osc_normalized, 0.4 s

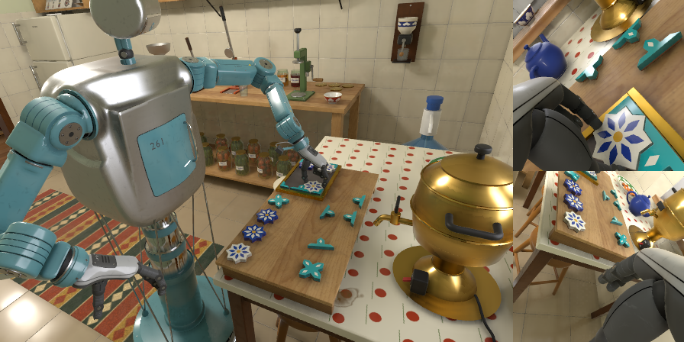R 307 -369 196, 0 0 -100, 57 82 0, 96, tips 15 -12 123, 21 106 124, 4 106 125. L 472 323 100, 0 0 -100, -100 2 0, 31, tips 15 -15 124, 15 -77 125, 6 -45 63. Base. Camera 750 -607 694, -42 77 -48, 89 45 -8

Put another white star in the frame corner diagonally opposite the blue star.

[0.000, 0.000, 0.000, 0.000, 0.000, 0.000, -1.00, 0.000, 0.000, 0.000, 0.000, 0.000, 0.000, 0.000, 0.000, 0.000, 0.000, 0.000, 0.000, 0.000, 0.000, 0.000, 0.34, -0.006, 0.112, 0.014, -0.011, -0.111, 0.019, 0.000, 0.000, 0.000, 0.000, 0.000, 0.000]
